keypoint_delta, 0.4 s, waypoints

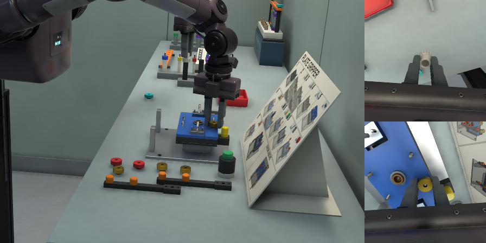R 110 442 1341, 0 100 1, 92 0 -39, 23. L 35 343 1728, 0 100 0, -48 0 -88, 17. Base. Camera 525, 2 32 95, 100 -6 0

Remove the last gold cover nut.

R500501501522500473477499525 L500500500508500516492499486 B500500500
